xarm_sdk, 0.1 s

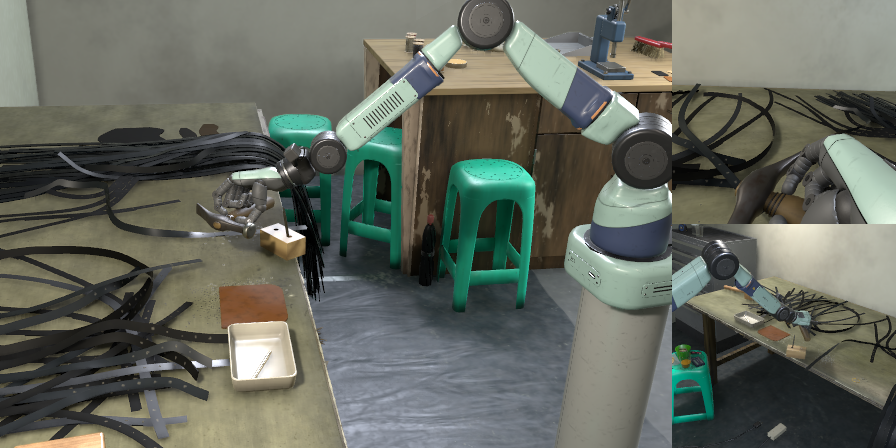R 755 -254 103, 52 24 -82, 70 -66 26, 11, tips 18 28 108, 19 63 109, 7 45 62, -10 42 56, -22 42 51. Camera 1002 1201 767, -28 -87 -41, -96 29 3
arm.set_servo_cartesian([754.7, -253.9, 103.0, 162.6, -31.0, 55.9])
arm.set_gripper_position(94)
arm.move_thumb(18.0, 28.3, 108.4)
arm.move_index(18.6, 62.7, 108.9)
arm.move_middle(6.5, 45.0, 62.5)
arm.move_ring(-10.4, 42.1, 56.4)
arm.move_little(-21.9, 42.0, 51.1)

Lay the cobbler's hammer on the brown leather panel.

arm.set_servo_cartesian([753.3, -187.4, 104.0, 162.6, -31.0, 61.4])
arm.set_gripper_position(0)
arm.move_thumb(19.9, 53.5, 92.2)
arm.move_index(22.8, 38.3, 91.4)
arm.move_middle(6.5, 44.7, 63.1)
arm.move_ring(-10.6, 42.2, 56.3)
arm.move_little(-21.4, 41.6, 51.3)
